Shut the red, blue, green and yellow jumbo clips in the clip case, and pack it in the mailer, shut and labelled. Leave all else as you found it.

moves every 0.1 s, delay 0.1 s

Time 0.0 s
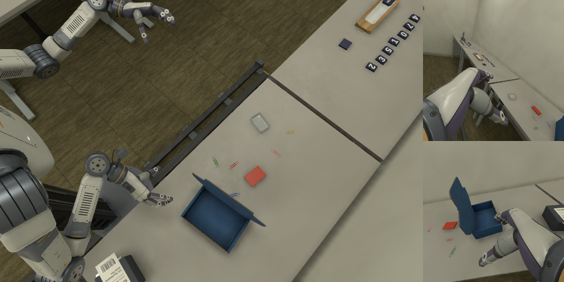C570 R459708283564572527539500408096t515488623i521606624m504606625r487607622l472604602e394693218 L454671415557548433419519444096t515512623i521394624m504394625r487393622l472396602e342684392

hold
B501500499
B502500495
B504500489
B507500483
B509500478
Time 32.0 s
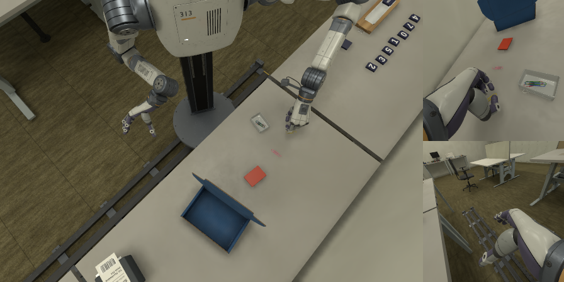C570 R429723337491572431401500512096t515488623i521606624m504606625r487607622l472604602e405708426 L583740353482598499505502600005t517467606i518439608m507457574r490460566l479461559e625656443

L527499496500484500500
L519499497500488500500
L510500498
hold
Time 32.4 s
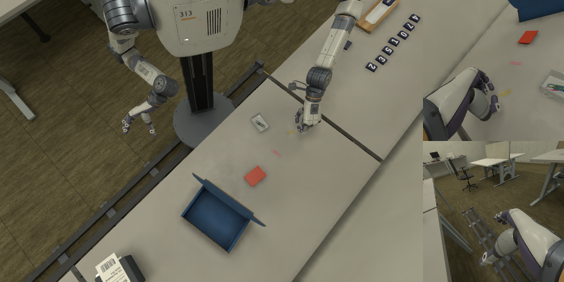C570 R429723337491572431401500512096t515488623i521606624m504606625r487607622l472604602e405708426 L593740351483598496485502599005t517467606i518439608m507457574r490460566l479461559e626653445

hold
hold
L492520495
L485537490500502500500
L486538491
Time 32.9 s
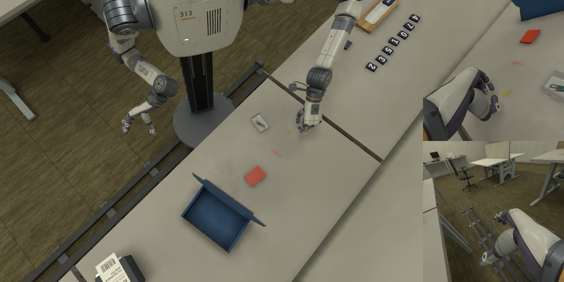C570 R429723337491572431401500512096t515488623i521606624m504606625r487607622l472604602e405708426 L592742351483599496485502599005t517467606i518439608m507457574r490460566l479461559e625656445

L494523495
L499511500
L499504501
hold
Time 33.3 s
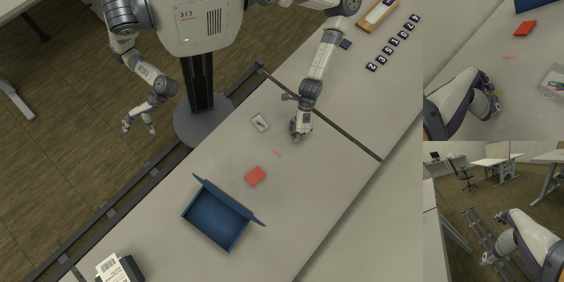C570 R429723337491572431401500512096t515488623i521606624m504606625r487607622l472604602e405708426 L589753348483598496487502599004t517467606i518439608m507457574r490460566l479461559e621668443

hold
Lt500496501i500505500
hold
Li500505500
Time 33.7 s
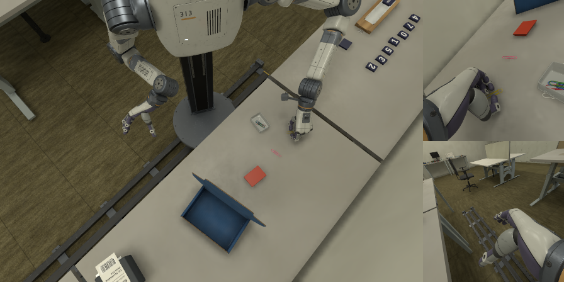C570 R429723337491572431401500512096t515488623i521606624m504606625r487607622l472604602e405708426 L589753348483598496487502599003t517466606i518440608m507457574r490460566l479461559e621669443

Li501505500
Lt500501499i500502498
Lm500500498r500500498l500500498
Li500501498m500500497r500500497
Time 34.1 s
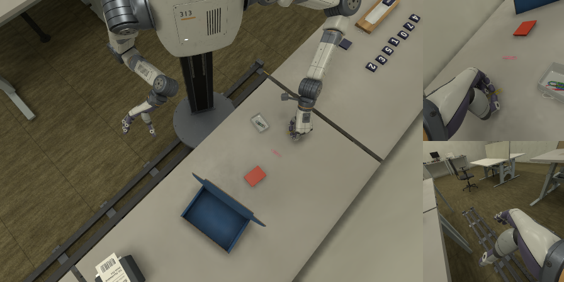C570 R429723337491572431401500512096t515488623i521606624m504606625r487607622l472604602e405708426 L589753348483599496487502599000t518464606i519444608m507457574r490460566l479461559e621669443

Lt500499500i500502500m500500497r500500497l501500497
Lm500500497r500499498l501499498
hold
hold
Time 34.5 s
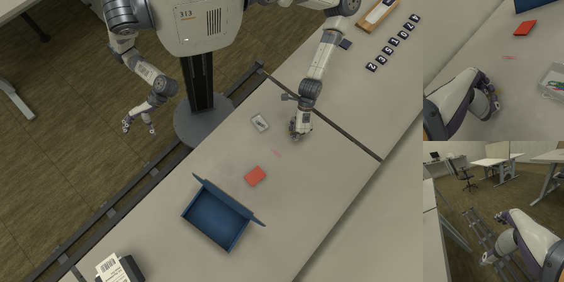C570 R429723337491572431401500512096t515488623i521606624m504606625r487607622l472604602e405708426 L589753348483599496487502599000t518465605i519444608m507457570r490460562l479461556e621669443

L500499501
L500496501
L500491500
L500485500t500498500i500503499m500499499r500500499l500500499
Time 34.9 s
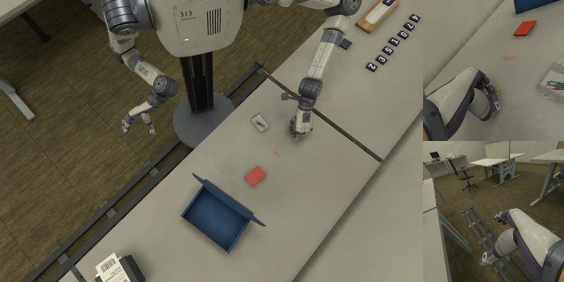C570 R429723337491572431401500512096t515488623i521606624m504606625r487607622l472604602e405708426 L589752348483598496486502599000t518465606i519444608m507457569r490459562l479460556e621668443

L497478500499502500500
L493475502500504500500
L485477504500510500500t500497499
L477482506500515500500
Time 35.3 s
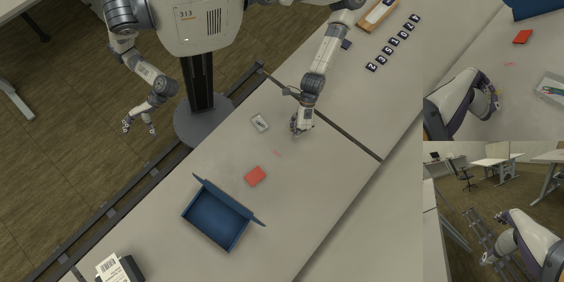C570 R429723337491572431401500512096t515488623i521606624m504606625r487607622l472604602e405708426 L587744349483599496490502600000t517465607i519445608m507456568r490459561l479460555e623662444

L472486506500519500500
L471488507500519500500
L471492507500519501500
L470495508500519501500
